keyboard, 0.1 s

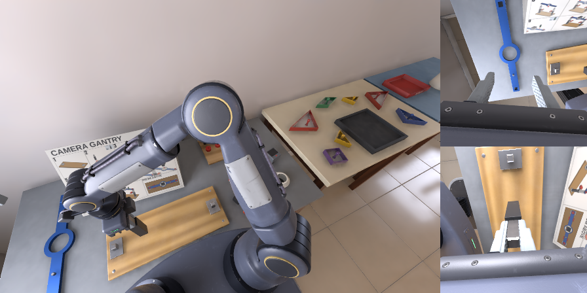R -273 568 163, 1 100 1, -41 0 91, 16. L -591 438 172, 0 100 0, 99 0 14, 62. Base. Camera 760, 0 78 63, 100 0 0

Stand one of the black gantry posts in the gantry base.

R> a22 f2 s11 x16
